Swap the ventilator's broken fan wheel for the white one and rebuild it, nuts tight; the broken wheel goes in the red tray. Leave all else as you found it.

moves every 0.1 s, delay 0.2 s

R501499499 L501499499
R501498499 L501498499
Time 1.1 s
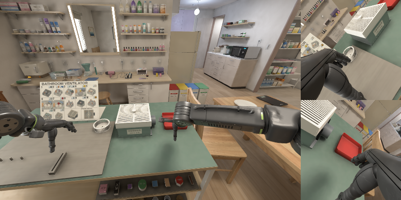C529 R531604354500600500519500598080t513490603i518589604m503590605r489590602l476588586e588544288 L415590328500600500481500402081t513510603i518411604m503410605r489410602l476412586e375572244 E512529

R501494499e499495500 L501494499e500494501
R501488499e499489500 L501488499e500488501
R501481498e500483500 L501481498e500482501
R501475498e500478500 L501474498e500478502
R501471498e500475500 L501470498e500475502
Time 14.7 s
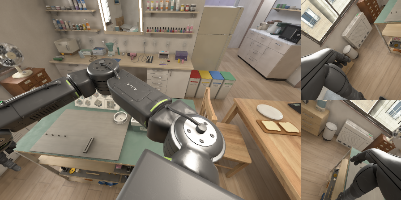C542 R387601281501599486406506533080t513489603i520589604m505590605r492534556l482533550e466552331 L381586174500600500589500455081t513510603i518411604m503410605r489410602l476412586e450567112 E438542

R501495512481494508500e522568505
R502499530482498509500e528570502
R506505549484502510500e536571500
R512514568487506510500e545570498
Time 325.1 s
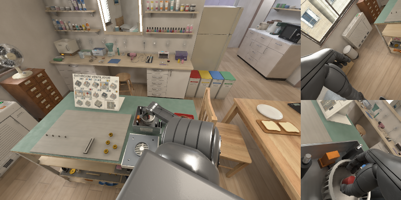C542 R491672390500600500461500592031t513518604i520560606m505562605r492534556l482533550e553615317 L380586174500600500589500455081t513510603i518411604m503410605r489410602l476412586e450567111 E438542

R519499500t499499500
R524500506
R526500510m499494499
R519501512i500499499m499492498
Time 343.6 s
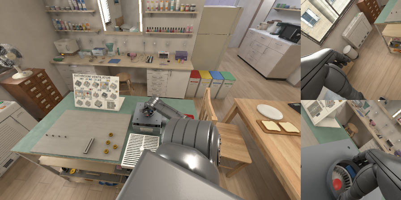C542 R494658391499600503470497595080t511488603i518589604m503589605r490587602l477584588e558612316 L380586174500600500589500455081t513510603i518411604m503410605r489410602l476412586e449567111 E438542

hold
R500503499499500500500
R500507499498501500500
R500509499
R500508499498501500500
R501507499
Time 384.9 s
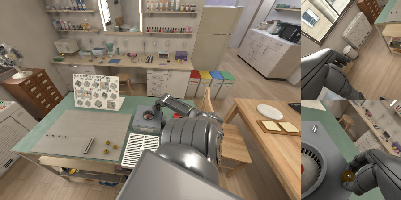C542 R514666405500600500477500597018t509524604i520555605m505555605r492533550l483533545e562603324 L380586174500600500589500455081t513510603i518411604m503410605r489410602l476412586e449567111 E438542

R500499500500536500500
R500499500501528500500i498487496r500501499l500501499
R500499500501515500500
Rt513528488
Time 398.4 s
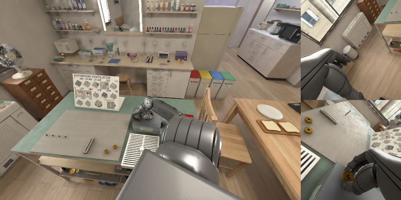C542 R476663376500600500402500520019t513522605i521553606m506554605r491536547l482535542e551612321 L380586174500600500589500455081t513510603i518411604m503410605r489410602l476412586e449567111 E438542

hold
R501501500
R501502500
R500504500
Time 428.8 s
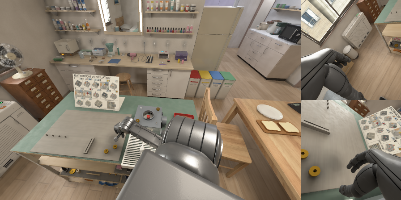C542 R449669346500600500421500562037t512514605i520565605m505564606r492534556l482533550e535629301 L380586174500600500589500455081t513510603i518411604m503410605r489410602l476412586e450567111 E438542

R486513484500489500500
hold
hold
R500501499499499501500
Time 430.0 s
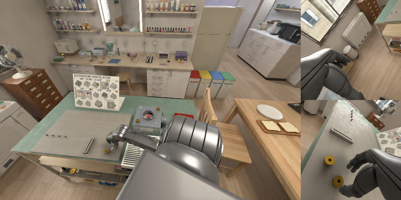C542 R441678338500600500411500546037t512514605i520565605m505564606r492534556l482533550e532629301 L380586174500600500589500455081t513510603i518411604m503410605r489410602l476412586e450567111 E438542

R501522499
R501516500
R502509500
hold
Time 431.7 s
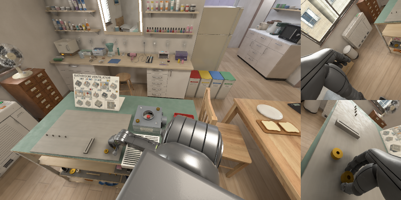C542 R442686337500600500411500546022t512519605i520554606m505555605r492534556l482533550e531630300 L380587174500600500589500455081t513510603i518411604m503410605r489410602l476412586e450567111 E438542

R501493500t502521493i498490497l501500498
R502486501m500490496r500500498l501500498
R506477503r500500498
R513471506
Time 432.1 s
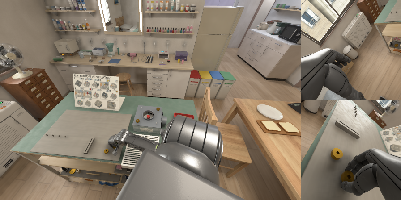C542 R442686337500600500411500546019t513522604i520555605m504554605r492534553l482533548e531630300 L380586174500600500589500455081t513510603i518411604m503410605r489410602l476412586e450567111 E438542

R525467511r500500498l500500498
R537466518t502523492i499487496m500489496r499500498
R548467523t502526490i499486495m500488495r499500498l500500498
R554468526t503529489i498485495m500486494r500501498
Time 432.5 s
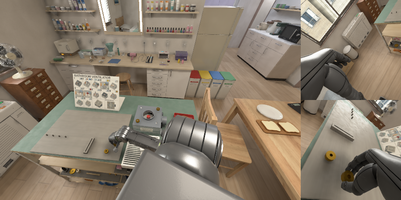C542 R445677339500600500411500546019t513522604i519555605m505554605r492534551l483533546e536628302 L380587174500600500589500455081t513510603i518411604m503410605r489410602l476412586e450567111 E438542

R556469527r500501498l500501499
R557470527
R558472528500499499500t503528488r500501499
R559475528
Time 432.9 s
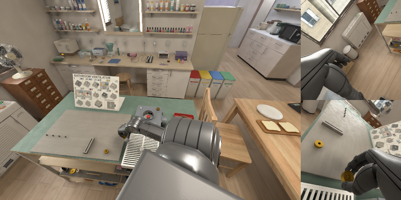C542 R463666348500600500411499546019t512523604i520554605m506554605r492534548l482533544e554619308 L380586174500600500589500455081t513510603i518411604m503410605r489410602l476412586e450567111 E438542

R560481529
R562487530
R563492530500500500500e534470496
R562494530e529473494
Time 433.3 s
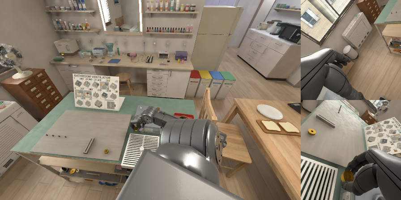C542 R479659356500600500411500545018t512523604i520554605m506554605r492535548l482534544e565610311 L380586174500600500589500454081t513510603i518411604m503410605r489410602l476412586e450567111 E438542

R557495528
R550496524
R539497519
R528498514
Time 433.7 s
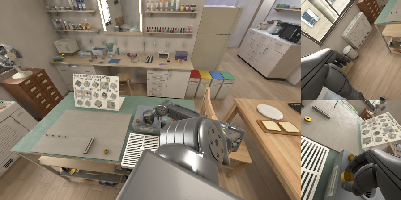C542 R499656366500600500411500545018t512523604i520554605m506554605r492535548l482534544e576601309 L380586174500600500589500455081t513510603i518411604m503410605r489410602l476412586e449567111 E438542

R516499508
hold
R503500501
Rt504528488r499501499l500501499
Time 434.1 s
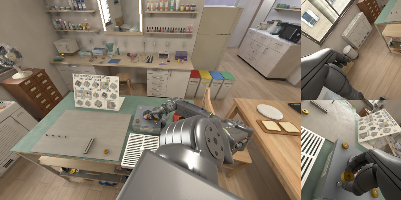C542 R510655371500600500411500545018t512523604i520554605m506554605r492535548l482534544e579597308 L380586174500600500589500455081t513510603i518411604m503410605r489410602l476412586e449567111 E438542

hold
hold
R500506501
R501512501
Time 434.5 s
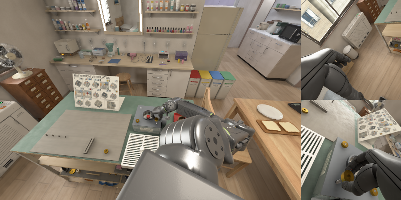C542 R510655372500600500411500545018t512523604i520555605m506554606r491536547l482535543e579597308 L380586174500600500589500455081t513510603i518411604m503410605r489410602l476412586e449567111 E438542

R501515501
R501514500
R500511500
R500509500
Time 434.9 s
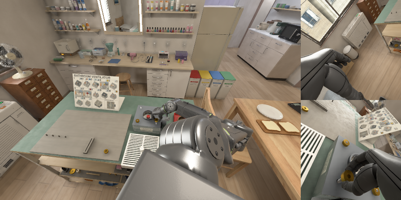C542 R510658372500600500411500545018t512523604i520555605m506554606r491536547l482535543e578598308 L380586174500600500589500455081t513510603i518411604m503410605r489410602l476412586e449567111 E438542

R500507500
R501506500
Rt505528489i498484494
R501502500
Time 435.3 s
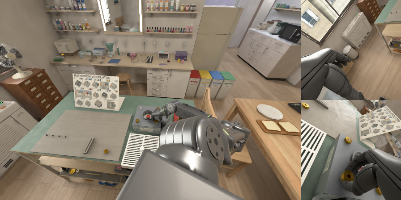C542 R510662372500600500411500545018t512523604i520555605m506554606r491536547l482535543e577599308 L380586174500600500589500455081t513510603i518411604m503410605r489410602l476412586e449567111 E438542

hold
hold
hold
R500501500
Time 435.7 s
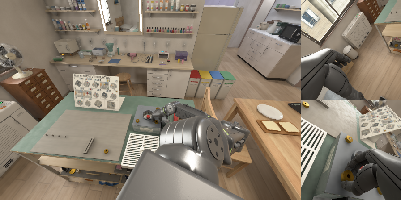C542 R510663372500600500411500545018t513523604i522554605m506554605r491536547l482535543e577599308 L380586174500600500589500455081t513510603i518411604m503410605r489410602l476412586e449567111 E438542

R500503500
R500504500
R500505499500501500500
R500503499500507500500
R500502499500517500500
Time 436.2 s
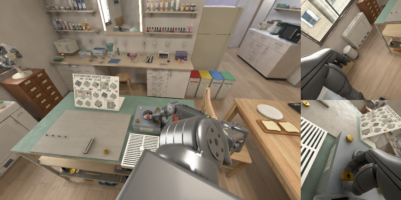C542 R510664372500600500411500545018t513523604i522554605m506554605r491536547l482535543e577600308 L380586174500600500589500455081t513510603i518411604m503410605r489410602l476412586e449567111 E438542

R500500499500533500500
R500500499500548500500e477544457
R500500499500559500500
R500500499501561500500
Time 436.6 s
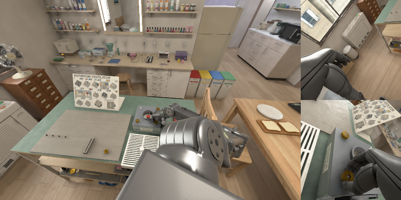C542 R510665372500600500423501564018t512523604i522554605m506554605r491536547l482535543e576603305 L380586174500600500589500455081t513510603i518411604m503410605r489410602l476412586e449567111 E438542

R500500499501546500500
hold
R500500500500511500500
Rt507529488i496485494
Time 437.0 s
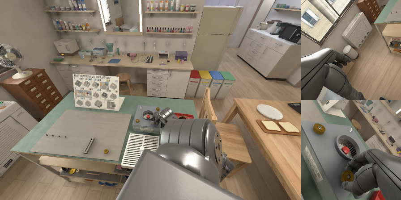C542 R511665372500600500472500596018t512523604i522554605m506554605r491536547l482535543e563620290 L380586174500600500589500455081t513510603i518411604m503410605r489410602l476412586e449567111 E438542

hold
hold
R500499499t503515496i499492498m499493498
R501499499t499500500i501500500m501500500
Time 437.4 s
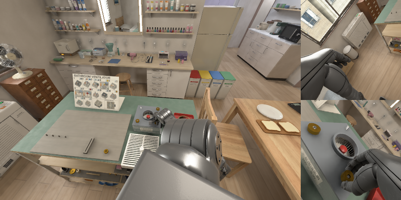C542 R510665372500600500477500597019t513522604i520554605m506554605r491536547l482535543e560622289 L380586174500600500589500455081t513510603i518411604m503410605r489410602l476412586e449567111 E438542

R504499500t499499500i501501500m500501500
R507499502t499499500i500501500m500501500
R509499509t499498500i500501500m500502500
R507500515t500497500i500502500m500503500
R499500512t500494500i500506500m500507500r500500502l500500502
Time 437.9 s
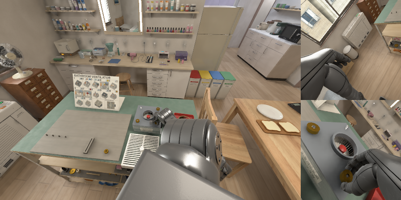C542 R512664372500600500477500597023t512520605i521557606m506555606r491536547l482535543e561622288 L380586174500600500589500455081t513510603i518411604m503410605r489410602l476412586e450567111 E438542

R489500505i499505499m500505499r500499503l500499503
R482500499t501499499r500498506l500498505
R479500496t503503500i499501500m499501500
R483500490t506506499r500500503l500500503
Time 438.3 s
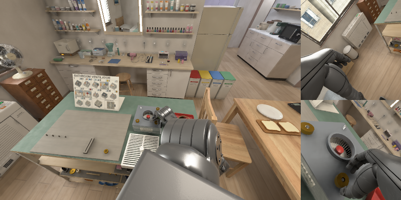C542 R511665376500600500477500597037t509511604i521561605m506561605r491535549l482534545e560622291 L380586174500600500589500455081t513510603i518411604m503410605r489410602l476412586e449567111 E438542

R490500485t507508500r500500502l501500501
R497500480t505508500l501500501
R504500480t500502501r500500502l501500501
R512500487l500500501
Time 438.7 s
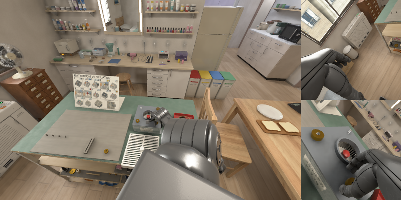C542 R506665371500600500477500597033t514516604i520562605m505562606r491534554l482533549e558624289 L380586174500600500589500455081t513510603i518411604m503410605r489410602l476412586e450567111 E438542

R519500497t498499500l500500501
R526501502m500497499
R528501505m499493498
R521501509m499492498
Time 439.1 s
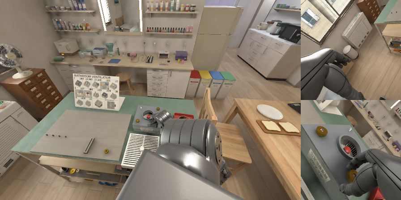C542 R511664369500600500477500597036t513517605i520563605m506568607r491534555l482533550e561622286 L380586174500600500589500454081t513510603i518411604m503410605r489410602l476412586e450567111 E438542

R511500514i498494499m499493498
R501500518i498493499m500499500
R494500519m500501501
R487500513i500499500m500502501
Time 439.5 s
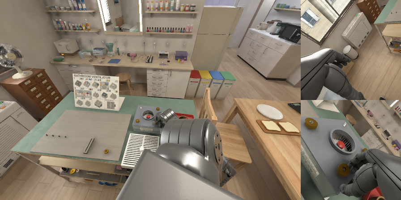C542 R515665372500600500477500597032t513516604i520563605m505560604r491534555l482533550e563621287 L380586174500600500589500455081t513510603i518411604m503410605r489410602l476412586e449567111 E438542

R483500504i500501500
R480499499m500501500
R479499496
R483499491t507505500
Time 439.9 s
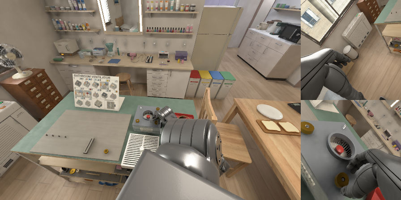C542 R510665375500600500477500597036t507512604i519562605m505562605r491534555l482533550e559622291 L380586174500600500589500455081t513510603i518411604m503410605r489410602l476412586e449567111 E438542

R489500485t508508500
R496500481t506509500
R504501480t501502500
R512500487t498499500
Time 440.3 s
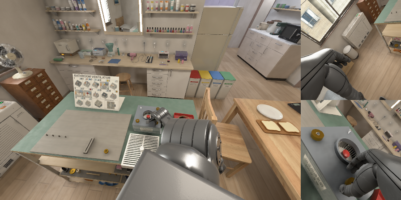C542 R506664372500600500477500597033t514516604i519562605m505562605r491534555l482533550e557623290 L380586174500600500589500455081t513510603i518411604m503410605r489410602l476412586e450567111 E438542

R520500496
R526500502
R527501505m499493499
R521501509m499491498
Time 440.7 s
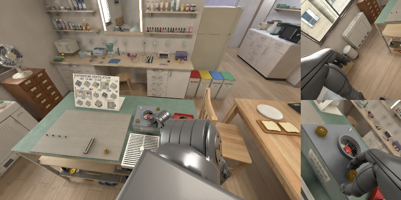C542 R510664369500600500477500597036t513517604i519562605m506569606r491534555l482533550e560623286 L380586174500600500589500455081t513510603i518411604m503410605r489410602l476412586e450567111 E438542

R510501512i499494500
R496500510i499493500m500499500
R485499504m500502501
R485499501i500499500
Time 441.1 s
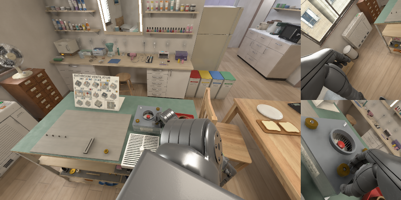C542 R515665372500600500477500597032t513516604i520563605m505560604r491534555l482533550e563621287 L380586174500600500589500455081t513510603i518411604m503410605r489410602l476412586e449567111 E438542

R490500499i500501500
hold
hold
hold
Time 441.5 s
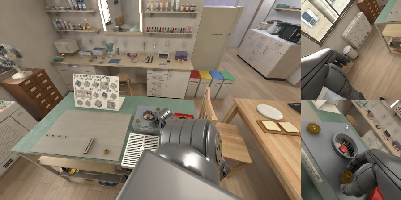C542 R511665372500600500477500597032t513516604i520561605m505562605r491534555l482533550e560622288 L380586174500600500589500455081t513510603i518411604m503410605r489410602l476412586e450567111 E438542

hold
R502500507
R502500513
R494500511
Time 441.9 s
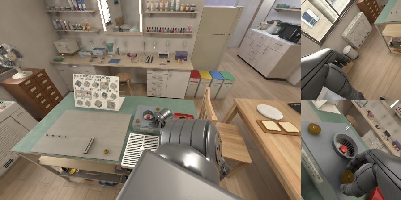C542 R510665372500600500477500597033t513516604i520562605m505562606r491534555l482533550e560622288 L380586174500600500589500455081t513510603i518411604m503410605r489410602l476412586e449567111 E438542

R484500504
R483500494t500504500
R489500487t502507500
R496500481t503507500
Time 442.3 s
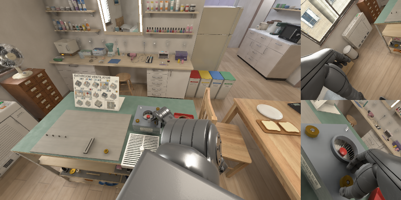C542 R508665375500600500477500597038t510511605i520562605m505562606r491534555l482533550e558623291 L380586174500600500589500455081t513510603i518411604m503410605r489410602l476412586e449567112 E438542

R503500480t501502500
R512500487e512495488
R519500496t500499500
R526500502
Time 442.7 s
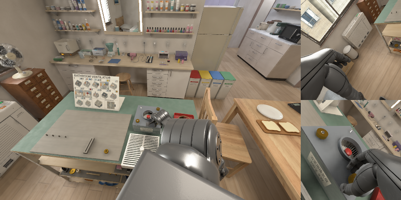C542 R507665369500600500477500597032t513518605i520562605m505563606r491534555l482533550e558624287 L380586174500600500589500455081t513510603i518411604m503410605r489410602l476412586e450567111 E438542

R527501505m499493499
R521501509m499491498
R511501514i499494500m499493498
R501500518i499493500m500499500
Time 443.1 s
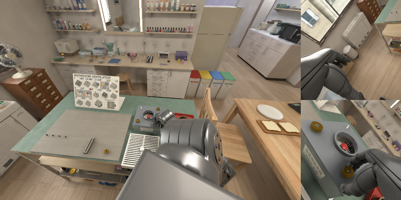C542 R514665369500600500477500597036t513517605i521568606m505564606r491534555l482533550e563621285 L380586174500600500589500455081t513510603i518411604m503410605r489410602l476412586e450567111 E438542

R494499520m500502501
R488500513i500499500
R483500504i500501500
R480500498
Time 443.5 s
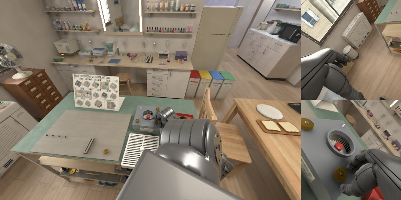C542 R513665375500600500477500597031t513517605i520561606m505561605r491534555l482533550e562620290 L380586174500600500589500455081t513510603i518411604m503410605r489410602l476412586e449567112 E438542

R478500495
R482500491t507504500
R489500485t508508500
R497500481t505508499
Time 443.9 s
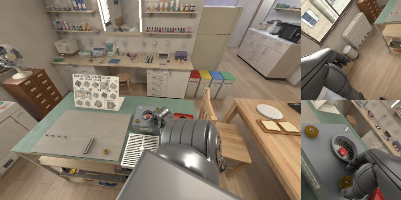C542 R507665374500600500477500597038t510511605i520562606m505562606r491534555l482533550e557623292 L380586174500600500589500455081t513510603i518411604m503410605r489410602l476412586e449567112 E438542

R504500480t500502500
R512500487t498499500
R520500496
R525500502m500498499
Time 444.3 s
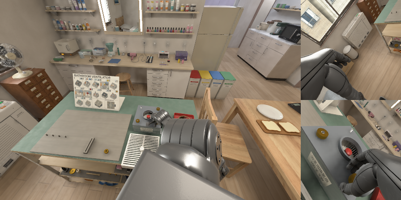C542 R507665369500600500477500597031t514518604i520562606m505563606r491534555l482533550e559623288 L380586174500600500589500455081t513510603i518411604m503410605r489410602l476412586e450567111 E438542

R528501505m499493498
R521501509m499491498
R512501514i498494499m499492498
R501500518i498492499m500499500
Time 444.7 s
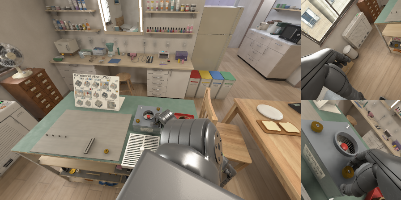C542 R514665370500600500477500597035t513517604i521568606m506562605r491534555l482533550e564620286 L380586174500600500589500454081t513510603i518411604m503410605r489410602l476412586e450567111 E438542

R494499520m500502500
R487500513i500499500
R482500504i501501500
R480500498
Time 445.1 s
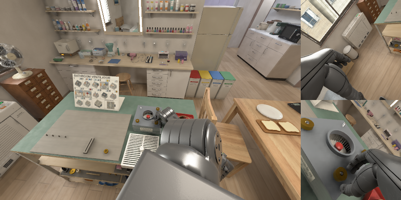C542 R513665375500600500477500597031t513517604i519560605m505561605r491534555l482533550e562620290 L380586174500600500589500455081t513510603i518411604m503410605r489410602l476412586e449567112 E438542

R479499496t504502500
R483500491t507505500i500501500
R489500485t508508500
R497500481t506508499
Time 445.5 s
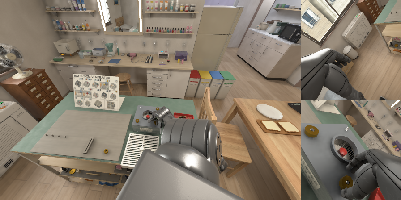C542 R507665374500600500477500597038t510511605i520562605m505562605r491534555l482533550e557623292 L380586174500600500589500455081t513510603i518411604m503410605r489410602l476412586e449567112 E438542

R504500480t501502500
R512500487t499499500
R520500496t498498500
R525501502m499498500e517489498
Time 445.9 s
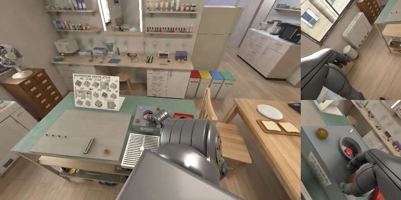C542 R507665368500600500477500597033t514518604i520562605m506564605r491534555l482533550e559623287 L380586174500600500589500455081t513510603i518411604m503410605r489410602l476412586e450567111 E438542

R528501505t499499500m498493499
R521501509m498491499
R511500513i498494499m500493499
R495500510i498492499m500499500
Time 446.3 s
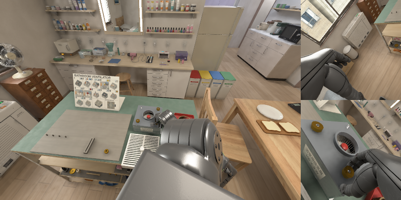C542 R514665370500600500477500597036t513516604i521568606m505562605r491534555l482533550e565620286 L380586174500600500589500454081t513510603i518411604m503410605r489410602l476412586e450567111 E438542

R484500504i499495500m501501500
R484500500i500500501m500502500
hold
hold
